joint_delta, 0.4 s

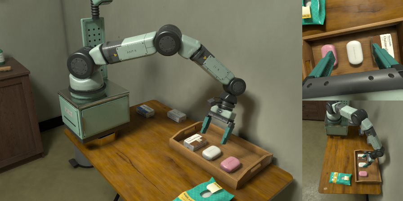R joints -39 66 7 64 -27 71 -34, 459 293 113, 0 -44 -90, -100 -1 0, 94. Camera 1018 -517 731, -69 58 -43, 64 77 1

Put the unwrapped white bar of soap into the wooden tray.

R502450504510507539486500
